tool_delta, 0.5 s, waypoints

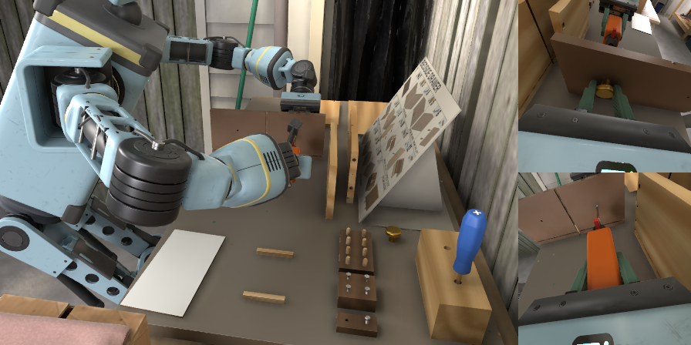R 68 465 920, 16 47 87, 98 0 -18, 42. L 103 456 1122, -14 50 -85, -99 0 17, 30. Base. Camera 551, 0 46 89, 100 0 0

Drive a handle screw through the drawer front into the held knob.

R503499504500499499490 L503501505500501500471 B500500500
